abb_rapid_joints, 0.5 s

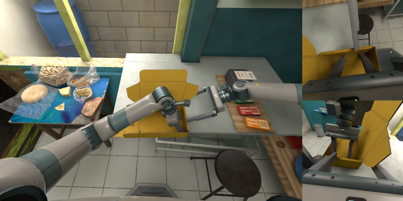R joints 77 54 -113 97 -25 37 77, 538 -168 97, -4 85 -53, 100 5 0, 128. L joints 36 7 -60 100 -136 87 162, 484 -142 23, 2 -42 -91, -100 -5 0, 60. Torso joints 837. Base. Head 2 53. Camera 129 0 704, 60 2 -80, 3 -100 0
T_ROB_R: MoveAbsJ [76.5,54.3,-113.4,96.5,-25.4,37.3,76.5], vmax, fine, tool0;
T_ROB_R: g_MoveTo 128.0;
T_ROB_L: MoveAbsJ [35.7,6.5,-59.5,100.4,-135.9,87.3,161.6], vmax, fine, tool0;
T_ROB_L: g_MoveTo 60.1;
Set_torso [837.1];
Set_base [0.0,0.0,0.0];
Set_head [1.9,53.1];

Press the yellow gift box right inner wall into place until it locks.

T_ROB_R: MoveAbsJ [72.5,51.6,-112.1,93.5,-24.7,36.4,74.0], vmax, fine, tool0;
T_ROB_L: MoveAbsJ [35.7,6.4,-59.5,100.2,-135.9,87.3,161.5], vmax, fine, tool0;
Set_head [2.0,53.0];
